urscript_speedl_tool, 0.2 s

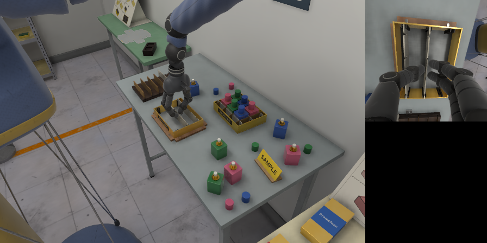R -80 694 886, -7 100 -4, -87 -9 -49, 6, tips 0 -14 176, 15 15 177, -15 14 177. Base. Camera 748, -5 65 76, 100 8 0

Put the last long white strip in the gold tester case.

speedl(in_tool([0.002, 0.003, -0.053, 0.00, 0.00, 0.00]), a=5)
rq_move(240)
set_thumb([0.000, -0.006, 0.002])
set_index([0.000, 0.000, 0.000])
set_middle([0.000, 0.002, 0.006])
set_base([0.000, 0.000, 0.00])
